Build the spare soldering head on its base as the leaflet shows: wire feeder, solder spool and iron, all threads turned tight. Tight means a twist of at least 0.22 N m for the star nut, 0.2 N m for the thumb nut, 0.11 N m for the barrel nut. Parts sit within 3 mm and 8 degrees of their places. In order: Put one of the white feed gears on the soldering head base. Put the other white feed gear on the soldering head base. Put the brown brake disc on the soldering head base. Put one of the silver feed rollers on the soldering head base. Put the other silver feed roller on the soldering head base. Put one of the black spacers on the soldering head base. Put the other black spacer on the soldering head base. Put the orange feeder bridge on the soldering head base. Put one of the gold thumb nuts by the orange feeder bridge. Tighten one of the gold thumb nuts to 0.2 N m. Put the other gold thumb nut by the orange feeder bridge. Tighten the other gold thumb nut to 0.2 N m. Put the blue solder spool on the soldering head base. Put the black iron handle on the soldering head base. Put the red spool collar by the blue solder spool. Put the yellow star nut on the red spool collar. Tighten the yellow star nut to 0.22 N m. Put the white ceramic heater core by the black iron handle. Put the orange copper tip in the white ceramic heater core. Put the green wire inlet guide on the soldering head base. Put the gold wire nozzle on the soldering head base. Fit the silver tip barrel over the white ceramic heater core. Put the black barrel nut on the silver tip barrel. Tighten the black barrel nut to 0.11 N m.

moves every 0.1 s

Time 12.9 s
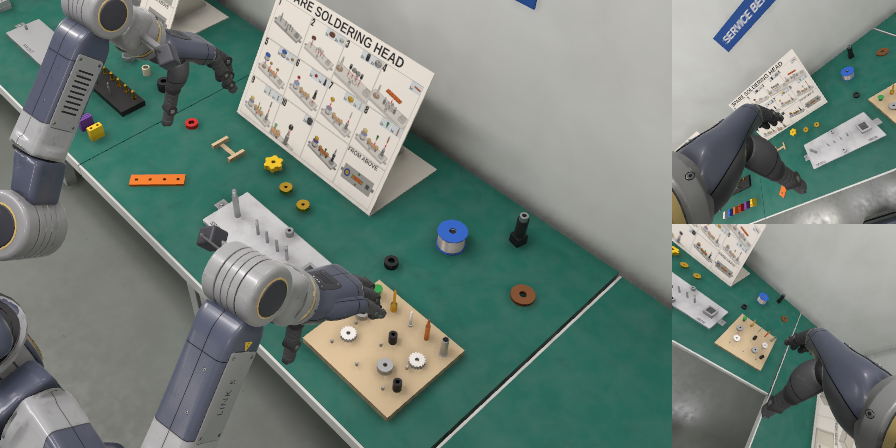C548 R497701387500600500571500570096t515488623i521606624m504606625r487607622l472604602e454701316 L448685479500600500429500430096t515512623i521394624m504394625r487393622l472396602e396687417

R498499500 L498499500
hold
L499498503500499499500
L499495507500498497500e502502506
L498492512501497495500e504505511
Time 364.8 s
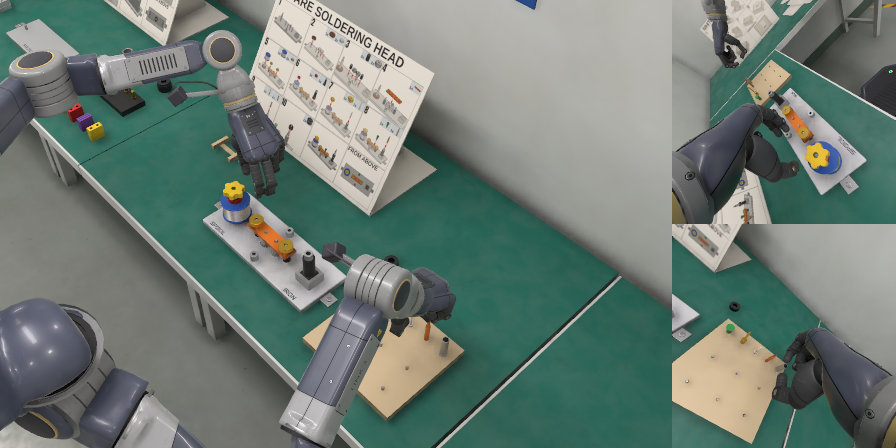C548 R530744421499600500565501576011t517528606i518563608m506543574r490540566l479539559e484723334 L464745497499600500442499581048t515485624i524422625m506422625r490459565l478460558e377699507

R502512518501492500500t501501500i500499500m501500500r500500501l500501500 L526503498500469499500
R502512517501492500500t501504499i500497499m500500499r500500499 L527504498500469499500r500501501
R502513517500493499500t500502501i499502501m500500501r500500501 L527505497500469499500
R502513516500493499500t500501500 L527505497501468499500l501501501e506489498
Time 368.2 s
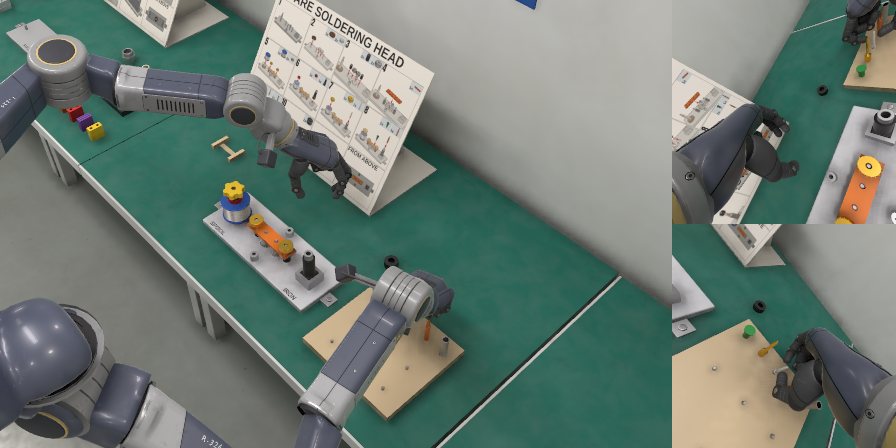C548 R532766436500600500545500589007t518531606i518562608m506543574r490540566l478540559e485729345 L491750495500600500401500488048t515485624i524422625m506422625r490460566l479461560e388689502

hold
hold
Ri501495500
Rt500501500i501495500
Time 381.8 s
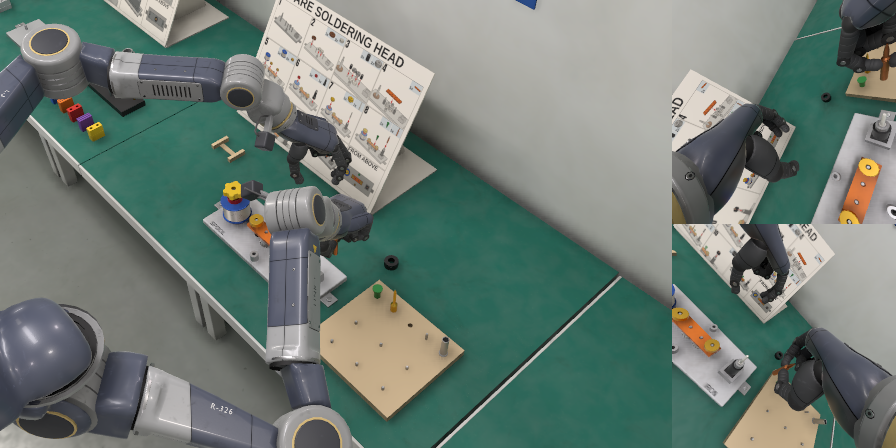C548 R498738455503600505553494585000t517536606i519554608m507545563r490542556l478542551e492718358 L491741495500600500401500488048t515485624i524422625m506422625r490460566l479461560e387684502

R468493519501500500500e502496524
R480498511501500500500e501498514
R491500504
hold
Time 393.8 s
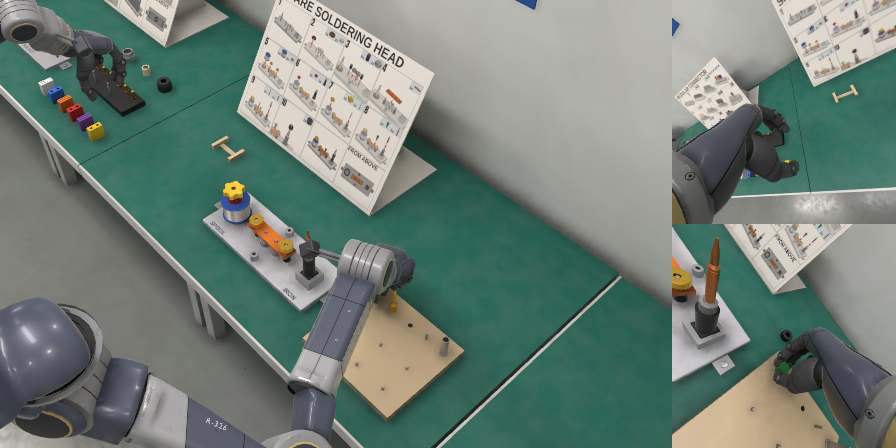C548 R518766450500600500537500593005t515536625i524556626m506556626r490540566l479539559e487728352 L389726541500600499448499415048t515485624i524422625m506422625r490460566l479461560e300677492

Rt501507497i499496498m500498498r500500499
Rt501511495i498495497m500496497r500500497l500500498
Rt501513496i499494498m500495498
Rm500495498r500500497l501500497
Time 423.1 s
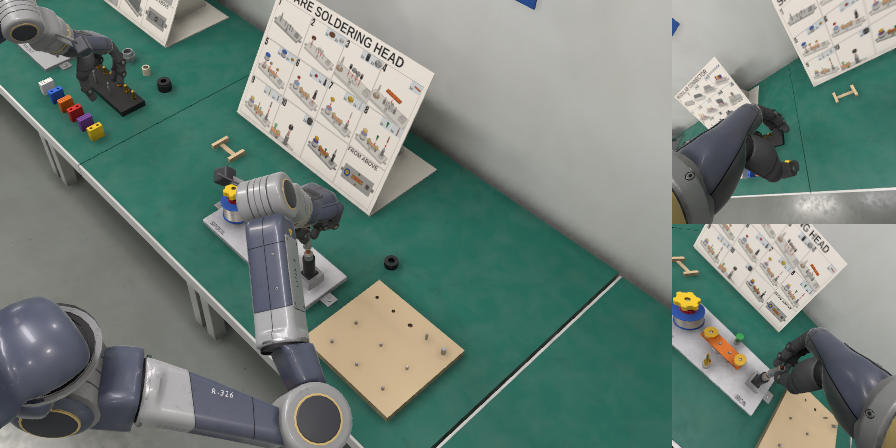C548 R488739460498600506554496584002t515537625i525556626m506553626r490543556l478542551e492719363 L389726541500600499448499415048t515485624i524422625m506422625r490460566l479461560e300677492

R500505498
R500504499
R500504499
R500505499
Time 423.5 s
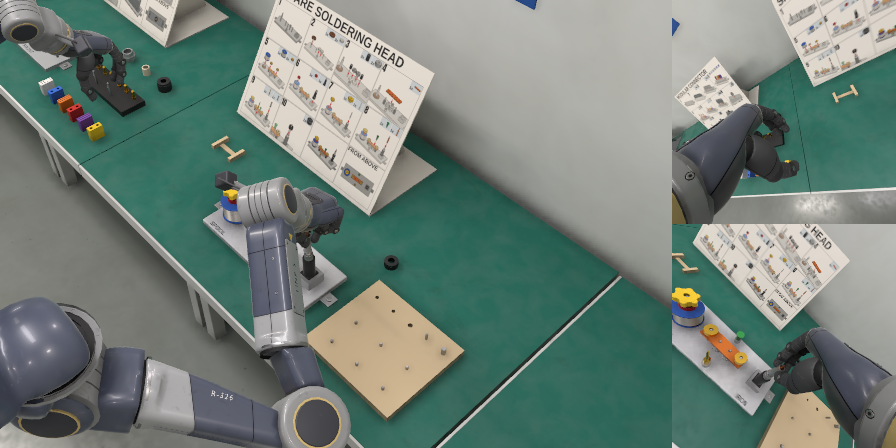C548 R488741459498600506554495584002t515537625i525556626m506553626r490543556l478542551e491720362 L389726541500600499448499415048t515485624i524422625m506422625r490460566l479461560e300677492

R499505499
R500504499
R501502500
R500501499t504509497m500500499
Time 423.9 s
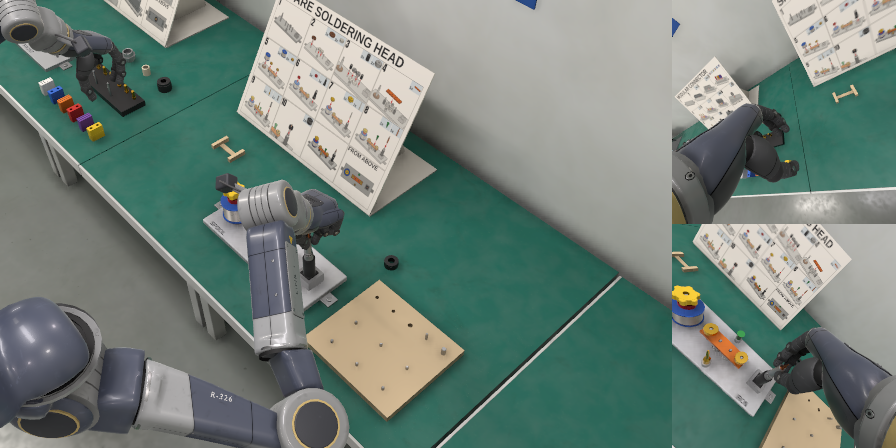C548 R488743460499600507553495584002t515537625i525555626m506553625r490543556l478542551e491721362 L389726541500600499448499415048t515485624i524422625m506422625r490460566l479461560e300677493

R499501497t504510497i497490496m500499499
R498502497t504511496
R498501499i497489496
R500501500i497490496
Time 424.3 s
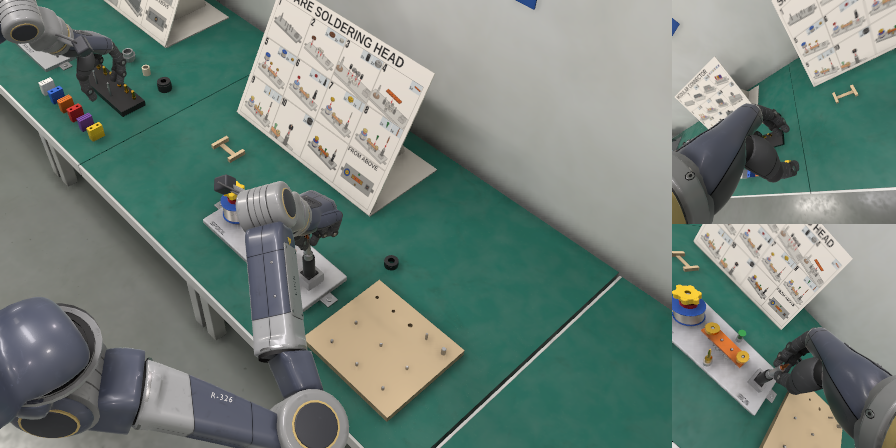C548 R488743460499600506554495584002t515538624i525556626m506553625r490543556l478542551e491722362 L389726541500600499448499415048t515485624i524422625m506422625r490460566l479461560e300677493

R502500499t503507498i498492497m500501500
R502500498
Ri498491497
R499500499
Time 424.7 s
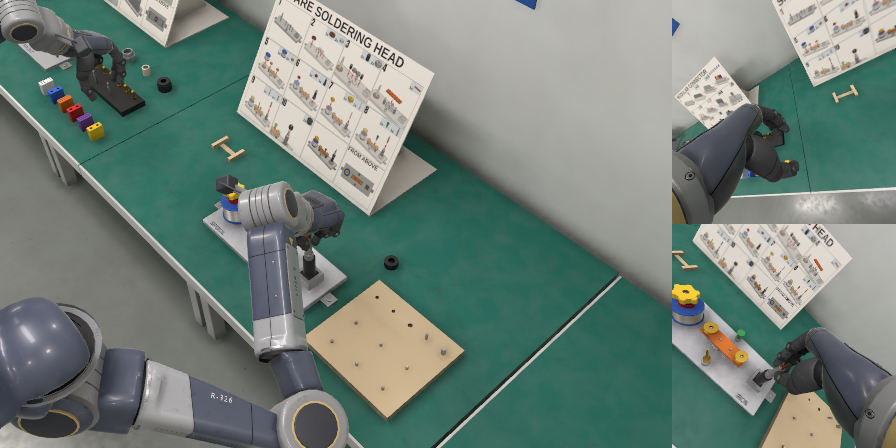C548 R488743459498600506554495584002t515537624i525556626m506554625r490543556l478542551e491722362 L389726541500600499448499415048t515485624i524422625m506422625r490460566l479461560e300677493

hold
hold
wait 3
Rt501504499i499496499
R500500499500499500500t500501500i500499500
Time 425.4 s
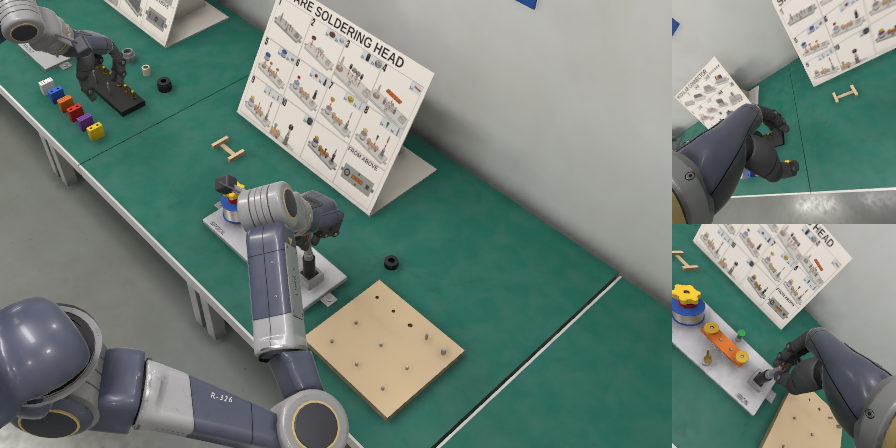C548 R488743459498600506554495584003t515537624i525555626m506554625r490543556l478542551e491722362 L389726541500600499448499415048t515485624i524422625m506422625r490460566l479461560e300677493

Rt500498500i500501500m500502500
Rt500497500i500503500m500503500
Rt500496500i500505500m500505500
R500498499t501492500i501509499m500509500r500499502l500499501
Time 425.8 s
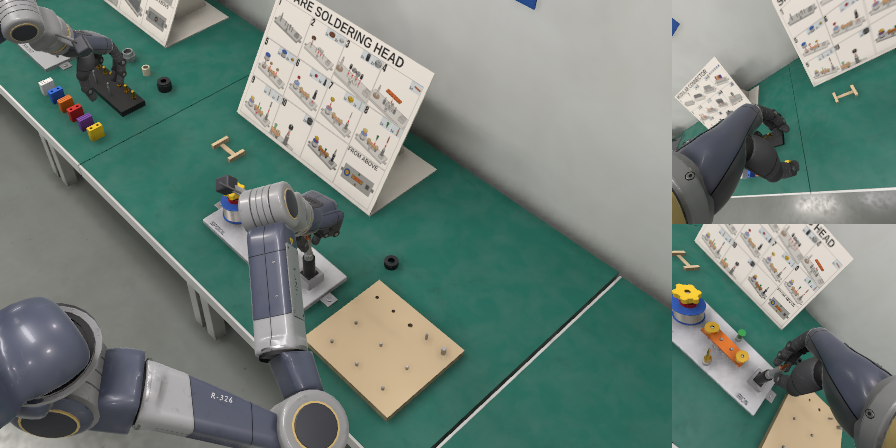C548 R488743459498600506553496585009t514534624i525558626m506557625r490543556l478542551e491722362 L389726541500600499448499415048t515485624i524422625m506422625r490460566l479461560e300677493

R499489499t501488500i499514499m500514500r500500504l501497503
R499480499t500491500i499510499r500499505l500499504
R499475499i498506500m500507501r500497505l501498506e507482505
R502474500500501500500t500498500r500497504e507481506
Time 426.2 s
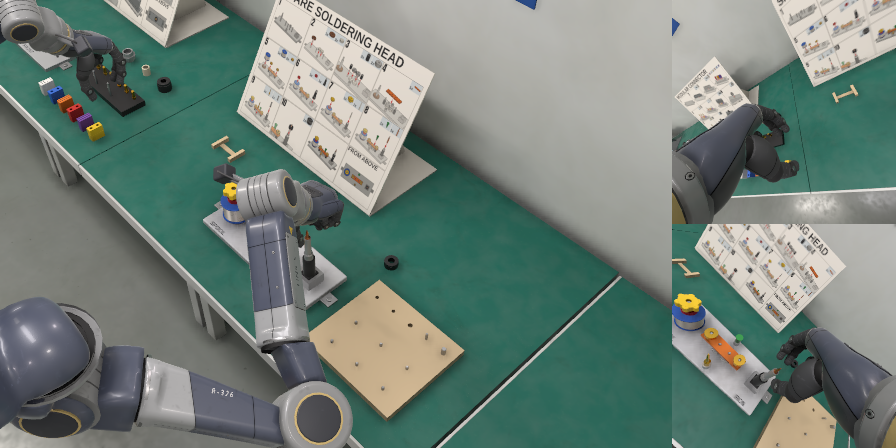C548 R488736459498600506553496585032t515524625i524571625m506570625r490542561l478540555e492717363 L389726541500600499448499415048t515485624i524422625m506422625r490460566l479461560e300677492

R513482503r500498503l501499504
R526495507499500500500r500500502
R535515510498499499500r500500502
R540532512498500499500l500500501
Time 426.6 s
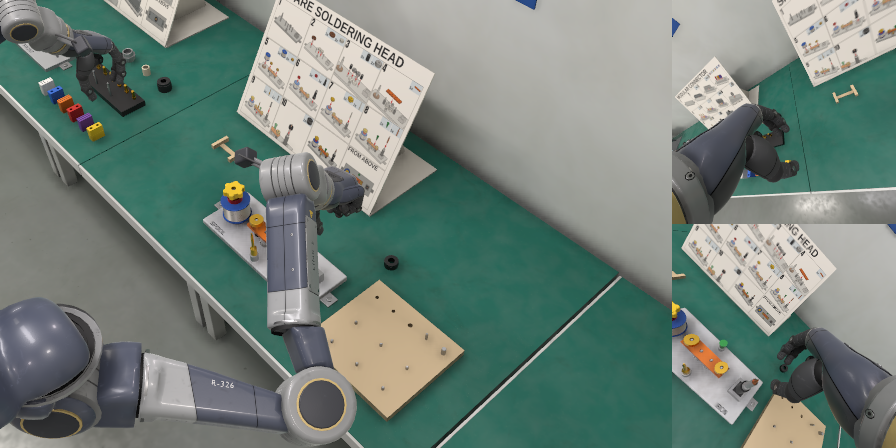C548 R498734463499600504553497585033t515523625i524571626m506570626r490540564l479539559e493714366 L389726541500600499448499415048t515485624i524422625m506422625r490460566l479461560e300677492

R541541512498500499500r500500502e496512505
R541543511e496510508
R539542511499500499500e495510511
R535541510499500499500e495509515
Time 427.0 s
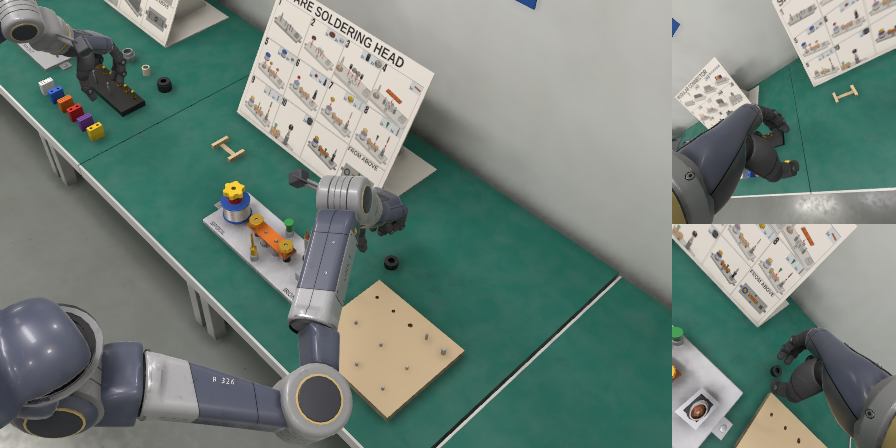C548 R517753469499600501553500585033t515523625i524571626m506570626r490540566l479539559e491719370 L389726541500600499448500415048t515485624i524422625m506422625r490460566l479461560e300677492

R526534507
R516525503500500499500
R507513501
hold
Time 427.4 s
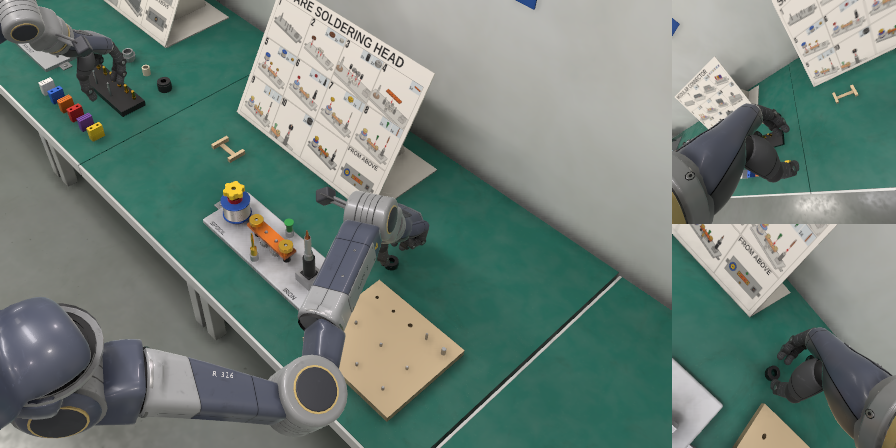C548 R525764471500600500553500585033t515523625i524571626m506570626r490540566l479539560e490721374 L389726541500600499448499415048t515485624i524422625m506422625r490460566l479461560e300677492

R499500499
hold
R499501499
R499506499
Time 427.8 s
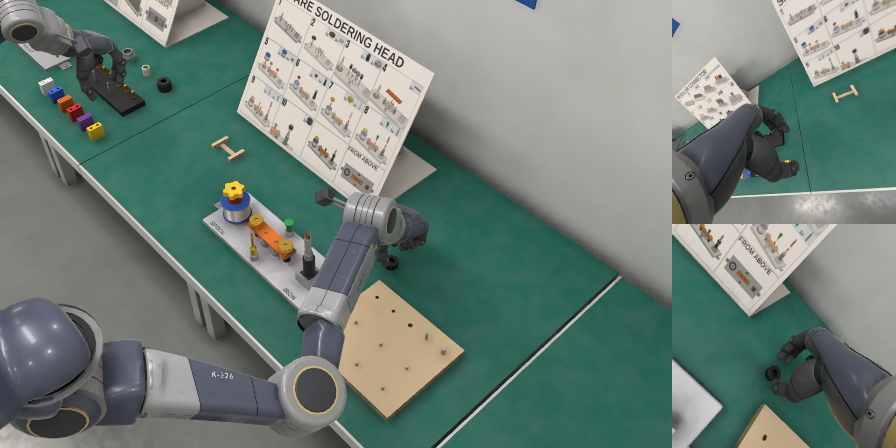C548 R525764471500600500553500585033t515523625i524571626m506570626r490540566l479539560e490722373 L389726541500600499448499415048t515485624i524422625m506422625r490460566l479461560e300677492

R499510498
R499512498
R500511498
R499507499
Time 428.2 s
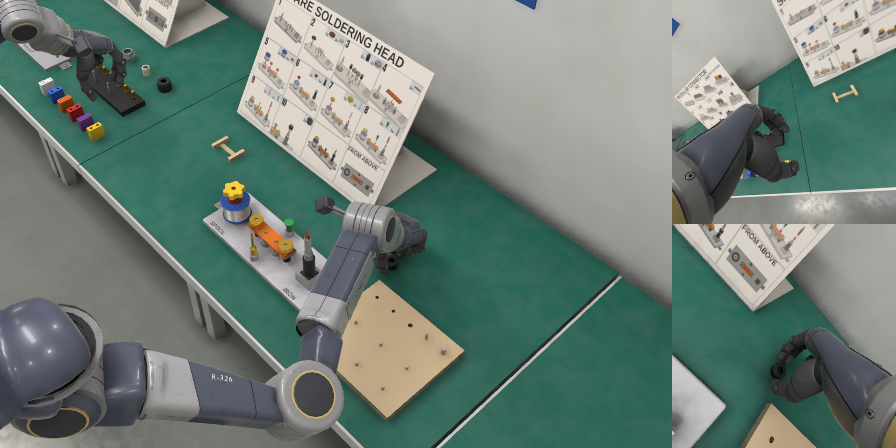C548 R525769471500600500553500585033t515523625i524571626m506570626r490540566l479539560e488724373 L389726541500600499448499415048t515485624i524422625m506422625r490460566l479461560e300677492

hold
hold
R500499499
Rt500505500i500495500m500495500
Rt500506500i500494500m500494500
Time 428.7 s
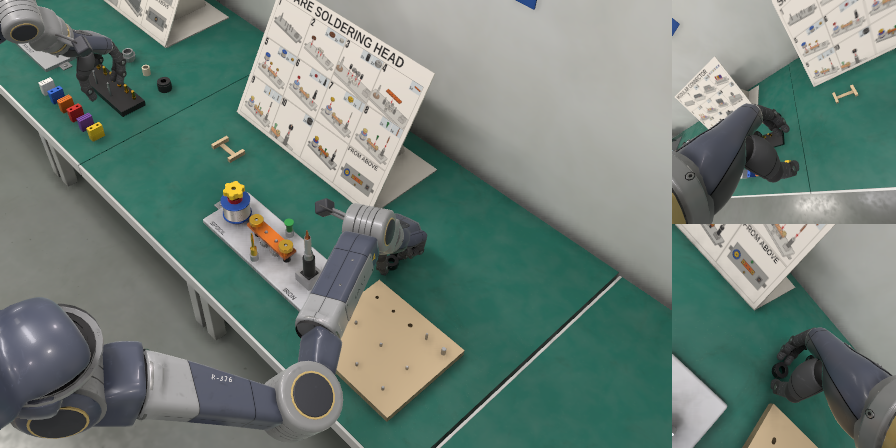C548 R525770471500600500553500585029t515525625i524569626m506568626r490540566l479539560e488725373 L389726541500600499448499415048t515485624i524422625m506422625r490460566l479461560e300677492

Ri500494500m500494500
Rt500505500i500494500m500494500
Rt500505500i500494500m500494500
Rt500500499i500494500m500499500
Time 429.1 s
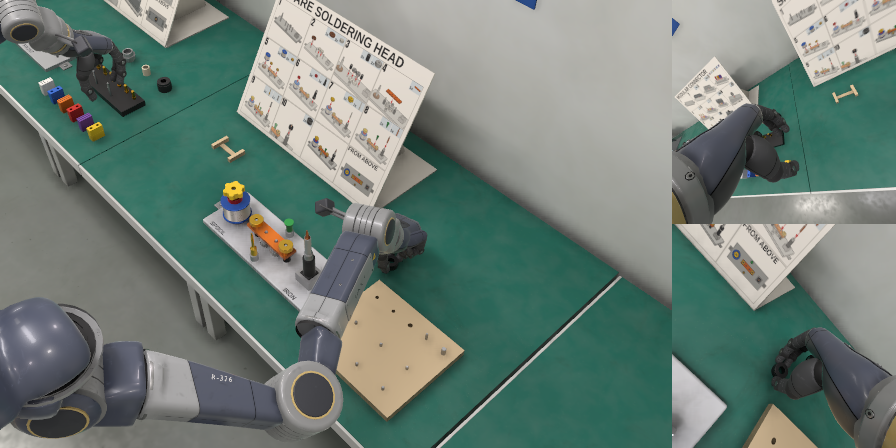C548 R525770471500600500553500585020t515528625i524563626m506563627r490540566l479539560e488724373 L389726541500600499448499415048t515485624i524422625m506422625r490460566l479461560e300677492

Rt500505498i500497499m500497498
Rt501514496i499495498m500493497r500501498l500501498
Rt502522494i498492497m499490496r500500497l501500497
Rt502517496i499493498m499492497
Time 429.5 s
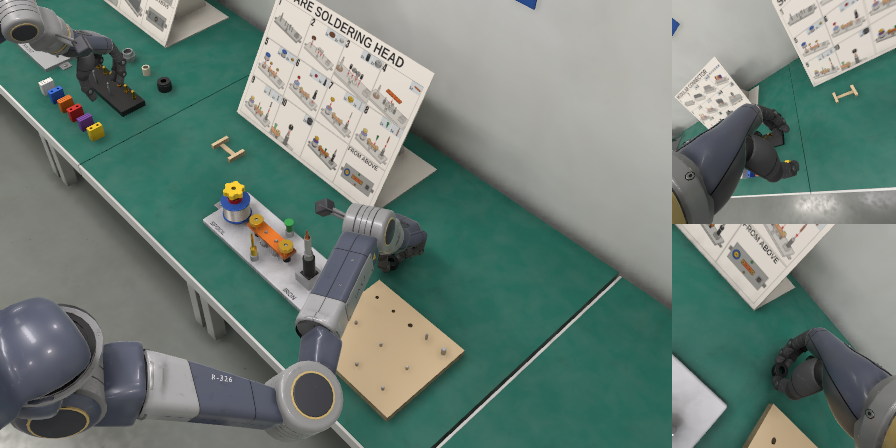C548 R525770471500600500553500585018t515530624i524562626m506563626r490540564l479539557e488725373 L389726541500600499448499415048t515485624i524422625m506422625r490460566l479461560e300677492

Rr500500497l501501497
Ri499492497r500500497l501500498
Rt501515495r500500497l500500498
Rr500500497l500500498
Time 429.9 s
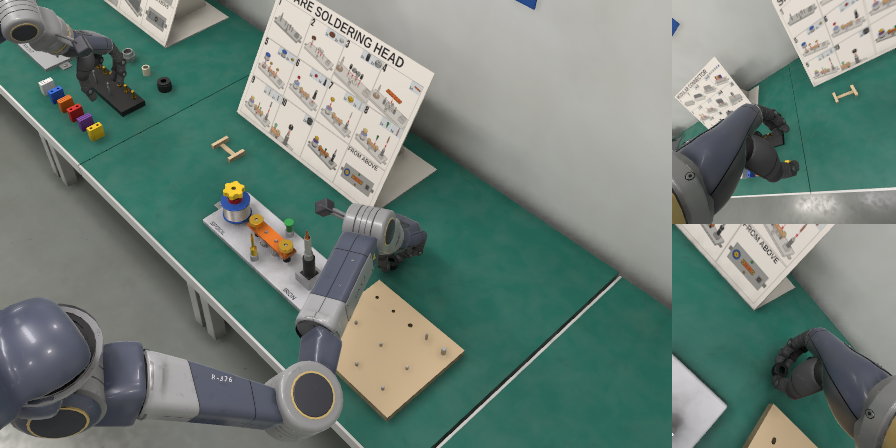C548 R525770471500600500553500585018t516530624i524562625m506563626r490540561l479539555e488725373 L389726541500600499448499415048t515485624i524422625m506422625r490460566l479461560e300677492

hold
Rr500501497l500501498
R499493499500499500500
R498486498500497500500
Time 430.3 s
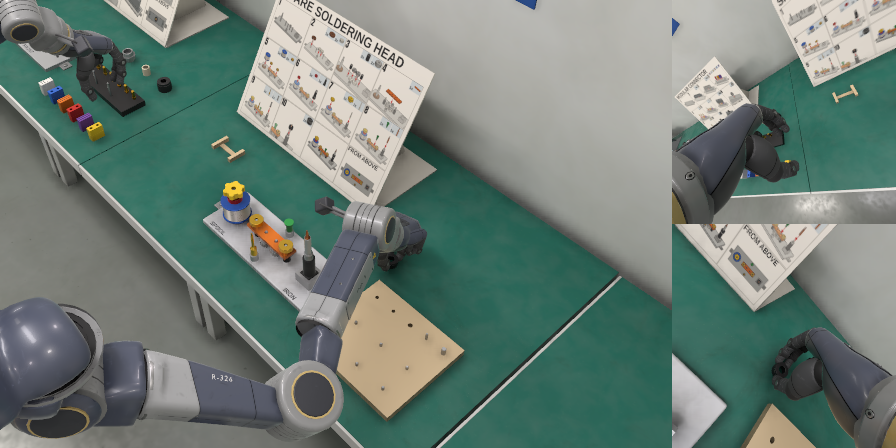C548 R524768471500600500552500586018t516530624i524562625m506562626r490541558l479540553e489724373 L389726541500600499448499415048t515485624i524422625m506422625r490460566l479461560e300677492

R494480497500492500500r499501498l500501498
R490477496500485500500e505490495
R486476495500478500500e505489495
R483476494500473500500t501516495m500491496r500502499
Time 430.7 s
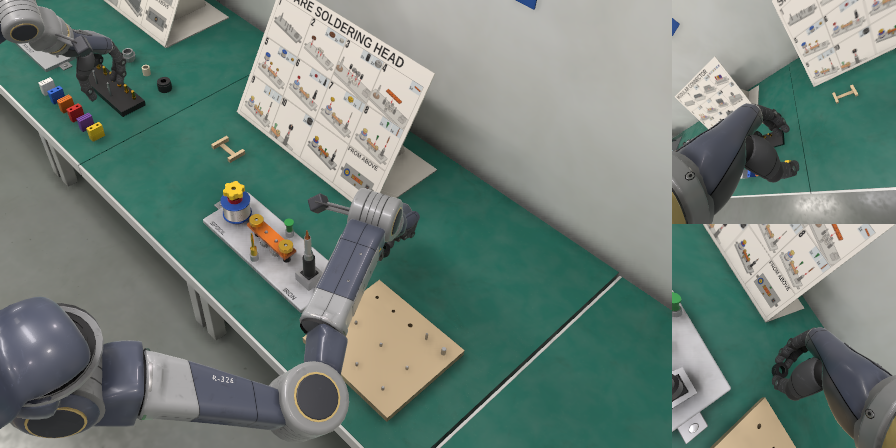C548 R519758469500600500527500596018t516530624i524562625m506562626r490541556l478541551e490720371 L389726541500600499448499415048t515485624i524422625m506422625r490460566l479461560e300677492

R482477493500471500500
R482479494500471500500t501518494i498491497
R481480494500472501500t501520494i498490497m500490496
R481480494500471501500t501521493i498489496
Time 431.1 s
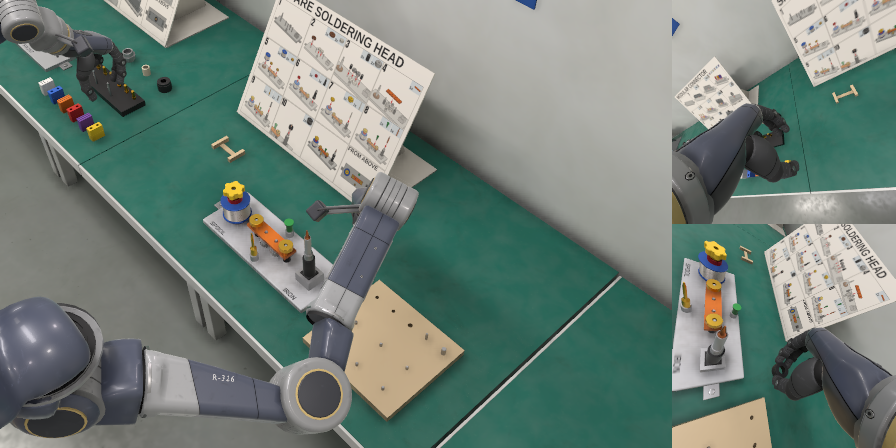C548 R511749467500600500483500599017t515530624i524562625m506562625r490543556l478541551e491718371 L389726541500600499448499415048t515485624i524422625m506422625r490460566l479461560e300677492

R482480494500471500500
R481480494500471500500e503485514
R481480494499471500500e502482514
R482480494499472500500
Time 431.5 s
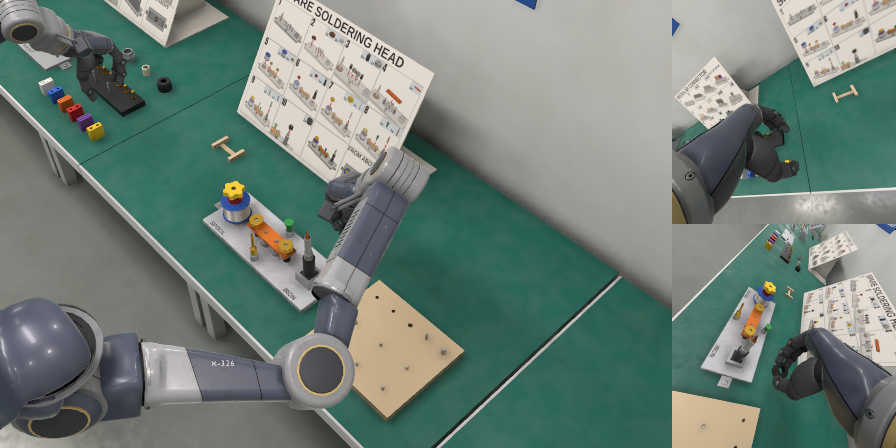C548 R503740465501600500442500581017t515530624i524561625m506562625r490543556l478541551e492711377 L389726541500600499448499415048t515485624i524422625m506422625r490460566l479461560e300677492

R482480494500472501500
R481480494500471501500
R481481494500471500500
R482483493499472500500
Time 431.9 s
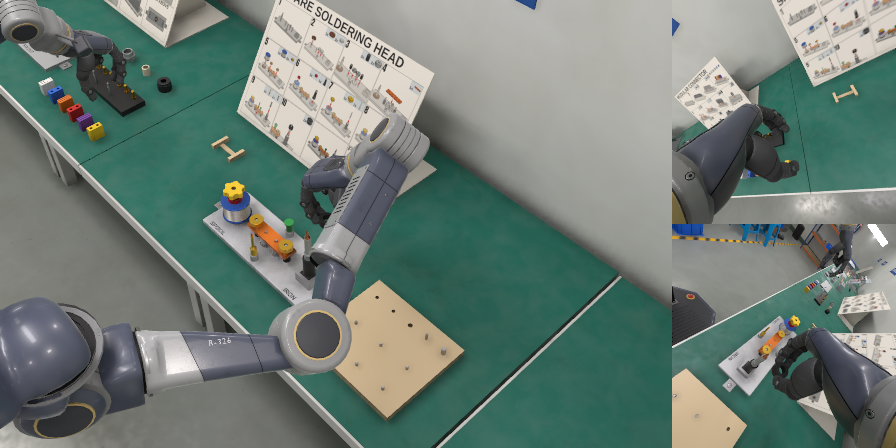C548 R495732462500600501412500548017t515530624i524561625m506562625r490543556l478541551e492705385 L389726541500600499448499415048t515485624i524422625m506422625r490460566l479461560e300677492

R482487493499472500500
R483492494500474500500e495487519
R487502496500481500500
R492510496500488500500t502518494i498491497m500491496
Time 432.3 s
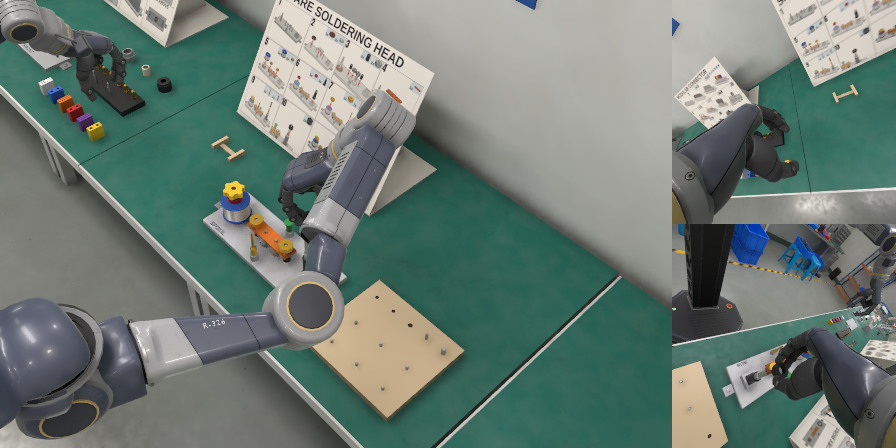C548 R488730461500600501401500516017t515530624i524561625m506562625r490543556l478541551e489701392 L389726541500600499448499415048t515485624i524422625m506422625r490460566l479461560e300677492

R496508497500494500500t502515496i498493498m500492497
hold
R500500498499500500500
hold
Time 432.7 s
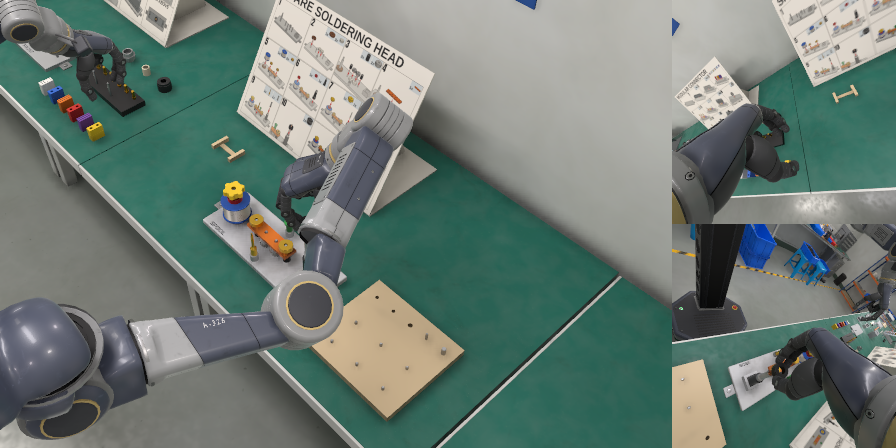C548 R488732460500600500401500512018t515529624i523562625m506562626r490543556l478541551e489701393 L389726541500600499448499415048t515485624i524422625m506422625r490460566l479461560e300677492

hold
hold
R499501498501500500500
R499502498
R500503498
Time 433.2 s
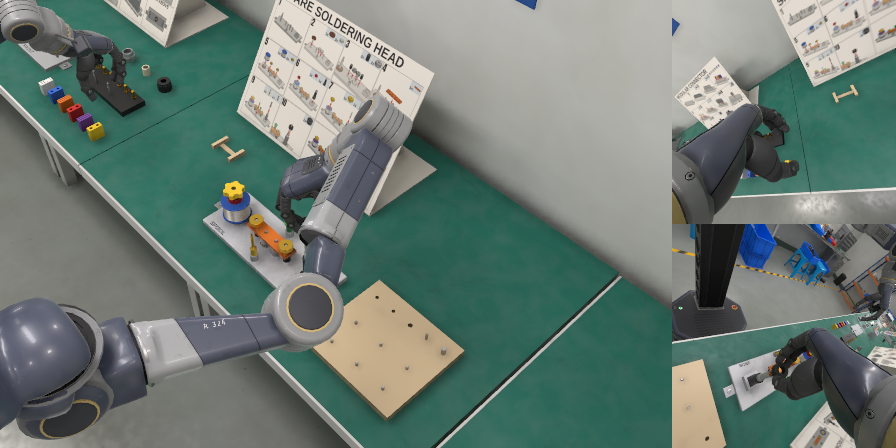C548 R488733460500600500401500512018t515529624i523562625m506562626r490543556l478541551e489702393 L389726541500600499448499415048t515485624i524422625m506422625r490460566l479461560e300677492

R500504498
R500505498
R500505498
R500505498
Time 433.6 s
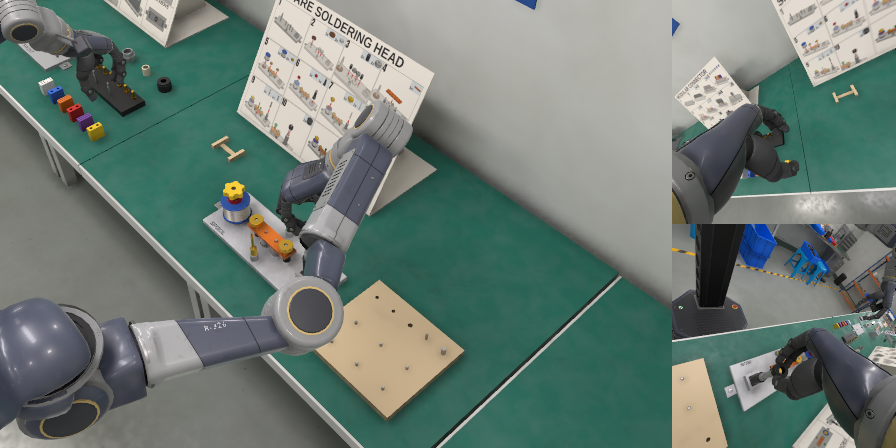C548 R488735460500600500401500512018t515529624i523562625m506562626r490543556l478541551e489703392 L389726541500600499448499415048t515485624i524422625m506422625r490460566l479461560e300677492

R499505499
R499505499
R500505499
R500505498
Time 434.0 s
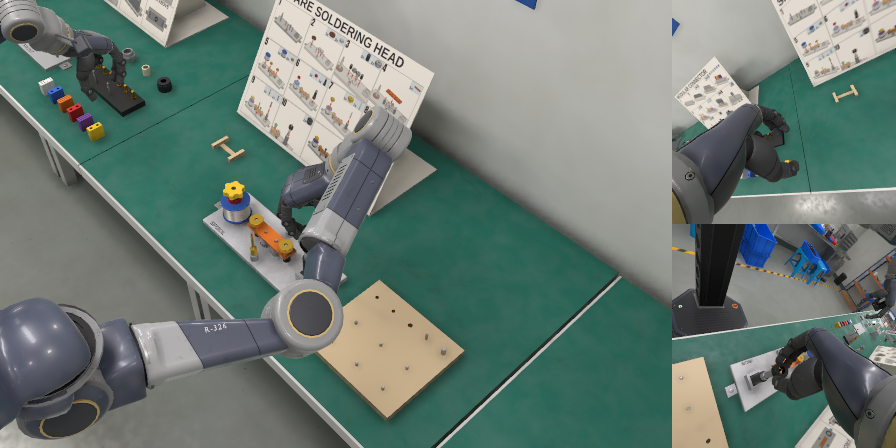C548 R488738460500600500401500512018t515529624i523562625m506562626r490543556l478541551e489705392 L389726541500600499448499415048t515485624i524422625m506422625r490460566l479461560e300677492

R500504498
R500504498
R499504499
R497503499500500493500
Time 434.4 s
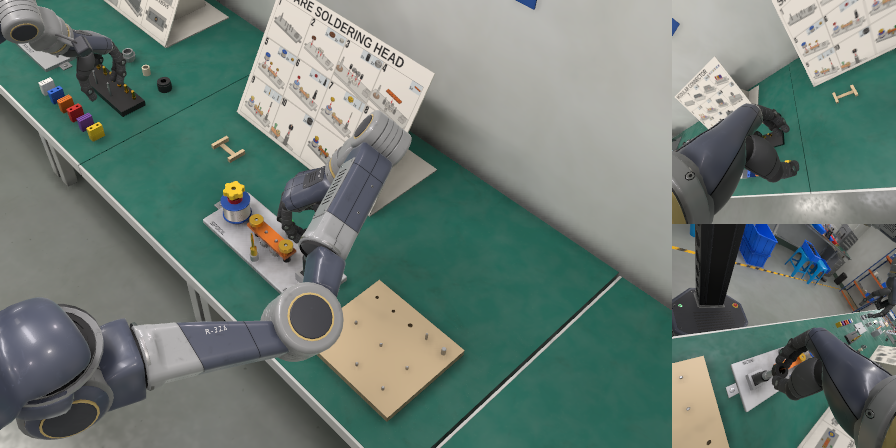C548 R488740460502600500401502512018t515529624i523562625m506562626r490543556l478541551e489706392 L389726541500600499448499415048t515485624i524422625m506422625r490460566l479461560e300677492

R496502499499500486500
R496501499498500484500e503492496
R496500499498500485500e502492498
R497500499499500490500
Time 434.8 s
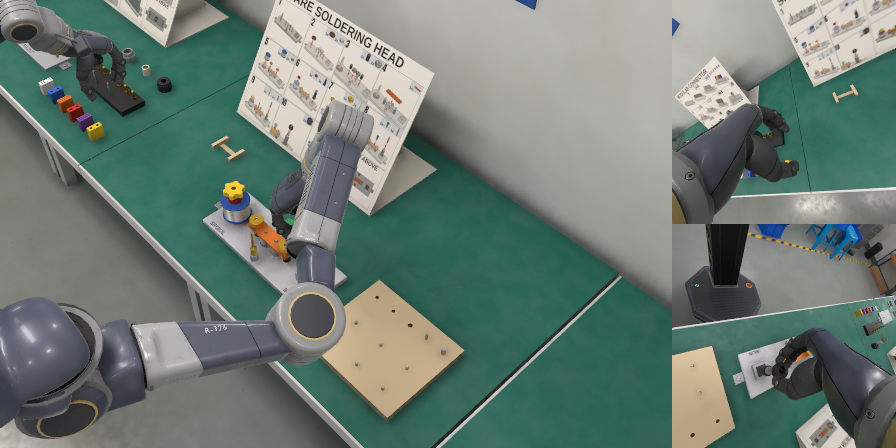C548 R487740460525597498404525512018t515529624i523562625m506562626r490543556l478541551e490704390 L389726541500600499448499415048t515485624i524422625m506422625r490460566l479461560e300677492

R499501499
R500501498
hold
R501500499
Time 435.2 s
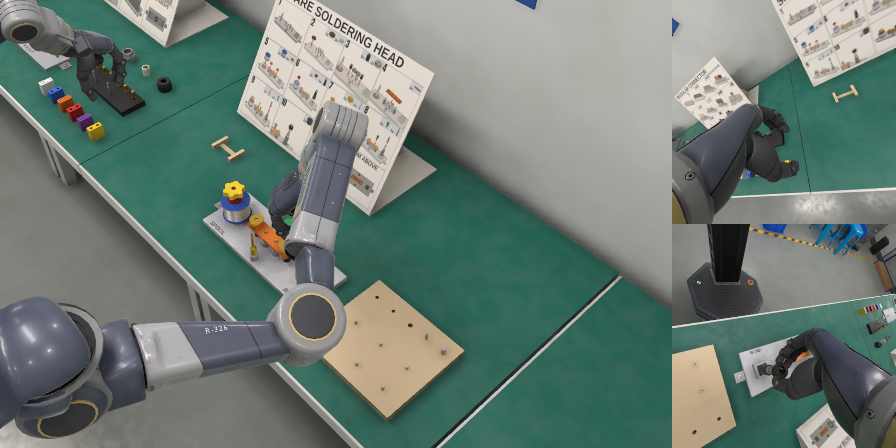C548 R487741460526597498404526512018t515529624i523562625m506562626r490543556l478541551e490704389 L389726541500600499448499415048t515485624i524422625m506422625r490460566l479461560e300677492

R502499499
R502499498
R502500498
R502500498500500502500
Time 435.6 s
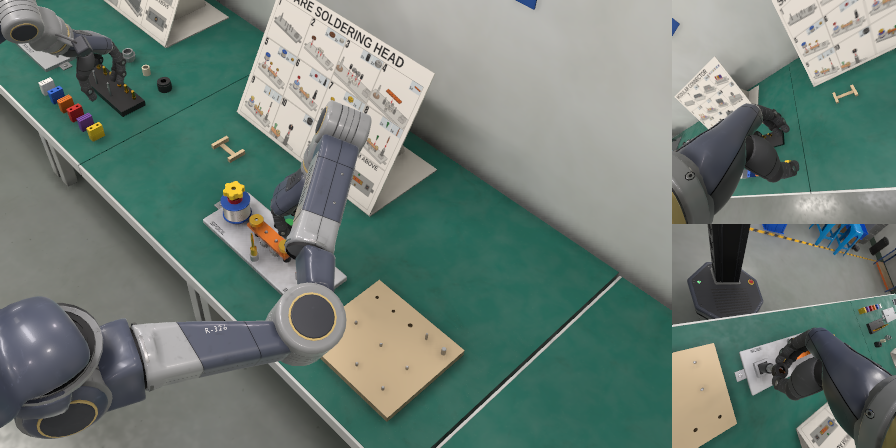C548 R488741460525597498404525512018t515529624i523562625m506562626r490543556l478541551e490704389 L389726541500600499448499415048t515485624i524422625m506422625r490460566l479461560e300677492

R501500498500500504500
R501500499501500506500
R501500499501500507500
R500500498501500507500
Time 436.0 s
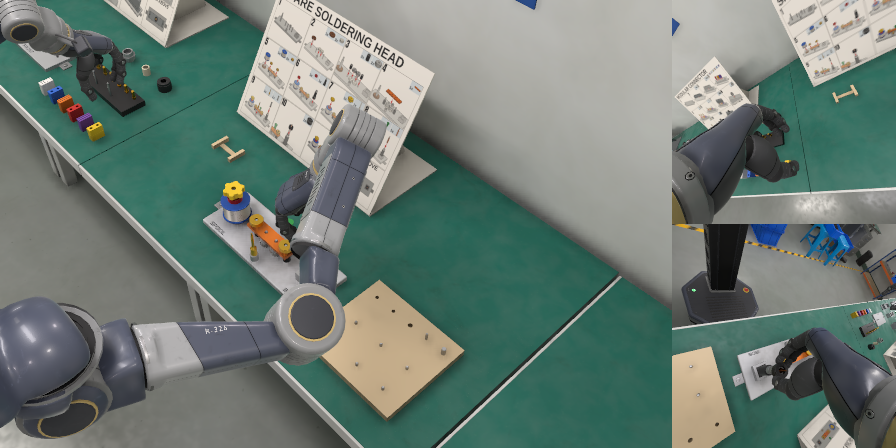C548 R488741460516599499402516512018t515529624i523562625m506562626r490543556l478541551e490705390 L389726541500600499448499415048t515485624i524422625m506422625r490460566l479461560e300677492

R500500498502500508500
R501501498502500510500
R501502499501500510500
R500502499501500507500
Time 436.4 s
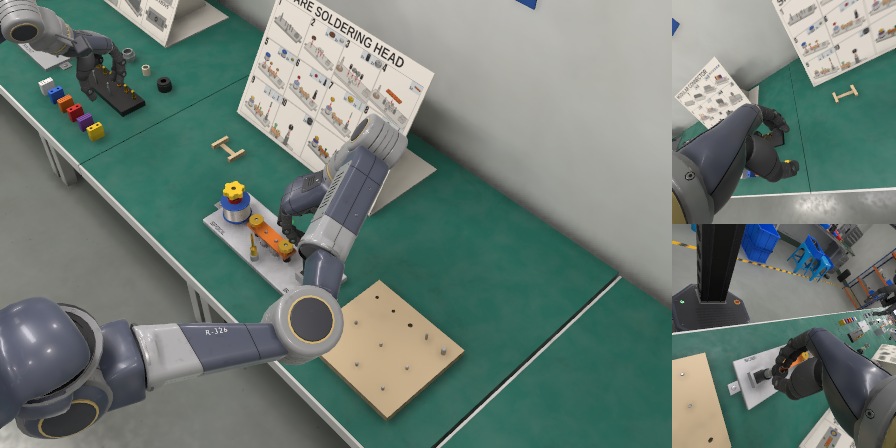C548 R488742460502600501401502512018t515529624i523562625m506562626r490543556l478541551e489707391 L389726541500600499448499415048t515485624i524422625m506422625r490460566l479461560e300677492

R499503499500500503500
R499504498500500501500
R500504498
R500504499
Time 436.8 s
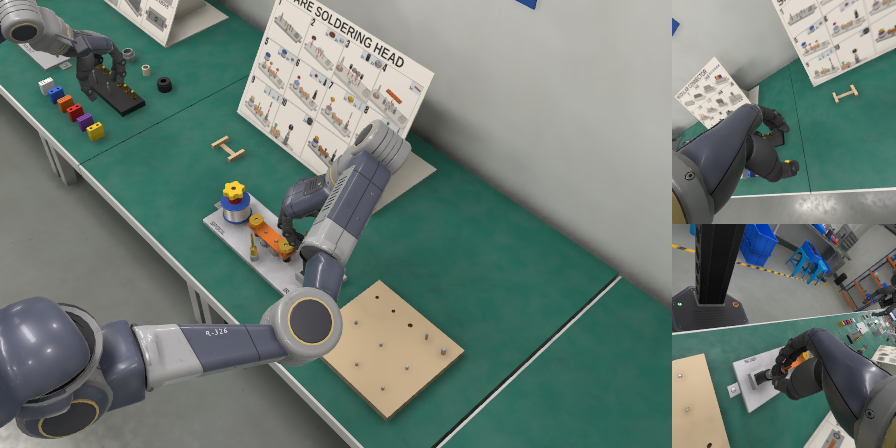C548 R488744460500600501401500512018t515529624i523562625m506562626r490543556l478541551e489708391 L389726541500600499448499415048t515485624i524422625m506422625r490460566l479461560e300677492

R500505499
R500505498
R500504498
R499504499
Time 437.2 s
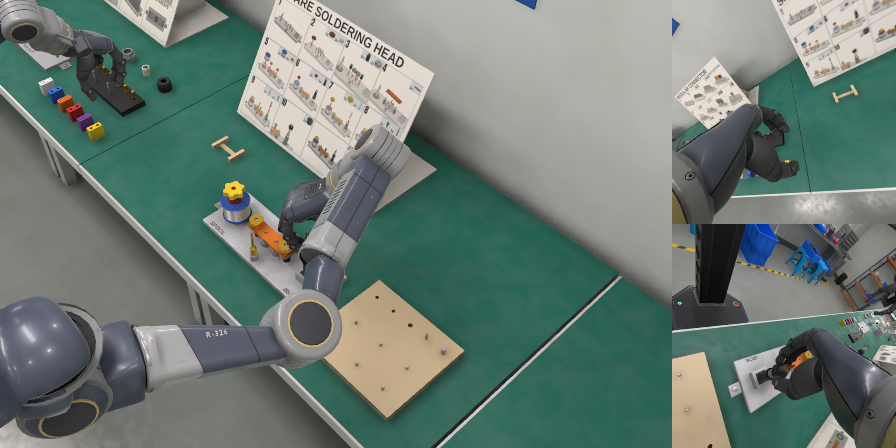C548 R488746460500600501401500512018t515529624i523562625m506562626r490543556l478541551e488709391 L389726541500600499448499415048t515485624i524422625m506422625r490460566l479461560e300677492

R499504499
R500504498
R500504498
R500504499
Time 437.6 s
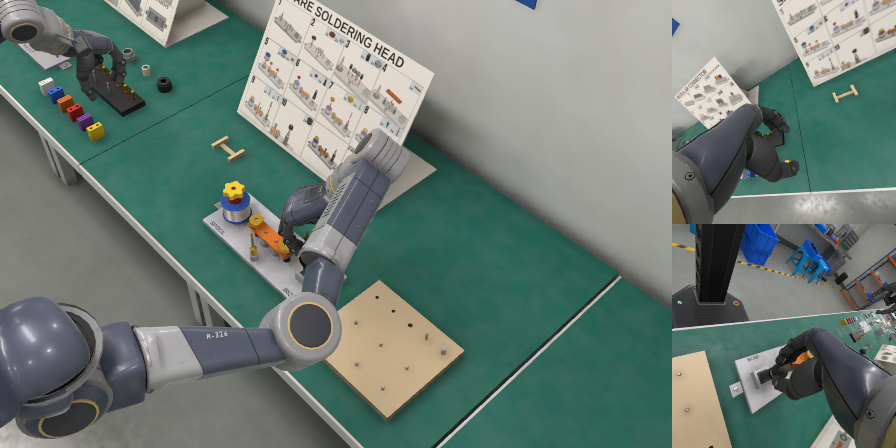C548 R488748460500600501401500512018t515529624i523562625m506562626r490543556l478541551e488710391 L389726541500600499448499415048t515485624i524422625m506422625r490460566l479461560e300677492

R500504499
R499505499
R499505498
R500499499t501519494i499491497m500492497
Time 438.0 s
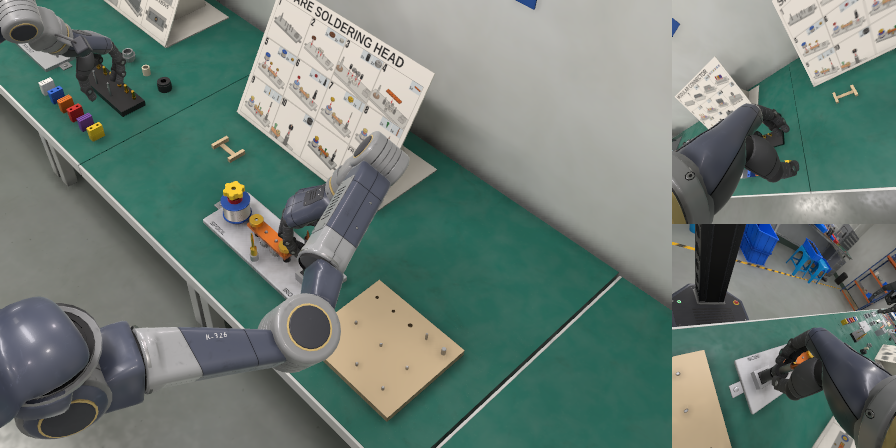C548 R488749460500600501401500512018t515529624i523561625m506562625r490543556l478541551e488711391 L389726541500600499448500415048t515485624i524422625m506422625r490460566l479461560e300677492

Rt501521493
R500500499
Rm499491496
hold
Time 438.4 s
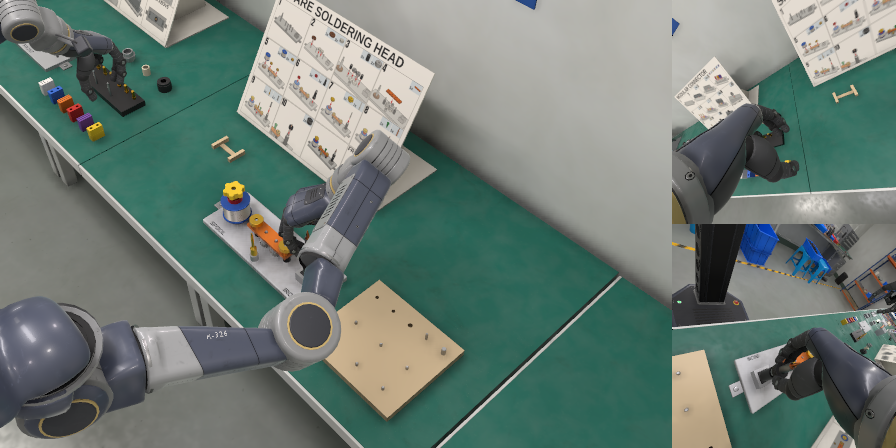C548 R488749460500600501401500512017t515529624i524561625m506562625r490543556l478541551e488711391 L389726541500600499448499415048t515485624i524422625m506422625r490460566l479461560e300677492

hold
R499498498
R499496498
hold
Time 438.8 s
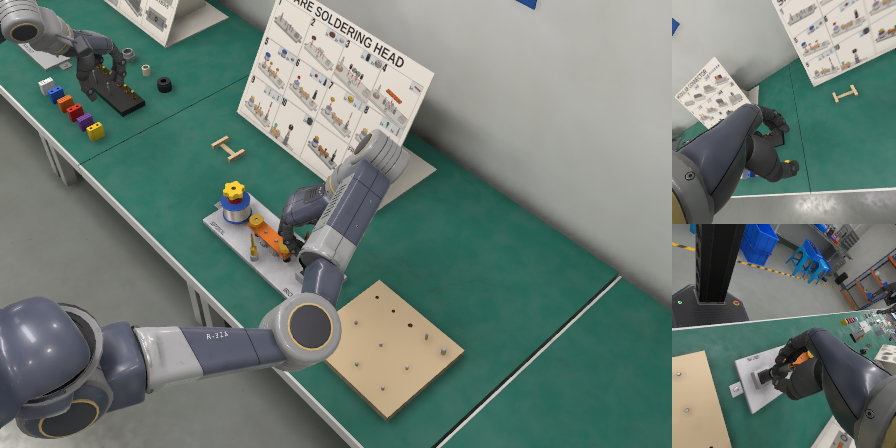C548 R488748460500600501401500512017t515530624i524561625m506562625r490543556l478541551e488711391 L389726541500600499448499415048t515485624i524422625m506422625r490460566l479461560e300677492

R500498499
hold
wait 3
R499500499
R499502499500500501500
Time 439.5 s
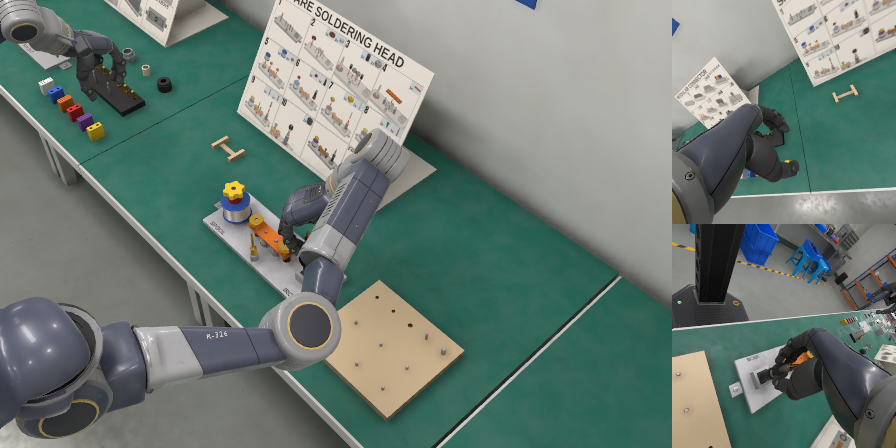C548 R488748460500600501401500512017t515530624i524561625m506562625r490543556l478541551e488710391 L389726541500600499448499415048t515485624i524422625m506422625r490460566l479461560e300677492

R499504499
R499505499
R500505499
R500499498t502521493i498489496m500490496
